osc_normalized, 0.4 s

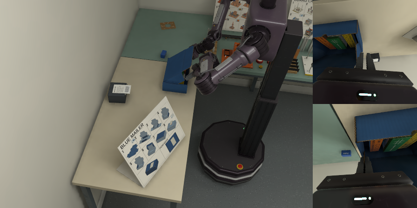R 485 -166 932, 75 8 -66, -9 100 2, 2. L 407 88 994, 65 6 -76, 4 99 11, 9. Base. Camera 217 1504 2382, 18 -63 -76, -96 -27 0

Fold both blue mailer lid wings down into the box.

[0.003, 0.005, -0.001, 0.000, 0.000, 0.000, 1.00, 0.475, -0.045, 0.054, 0.193, 0.435, -0.660, 0.99, 0.000, 0.000, 0.000]
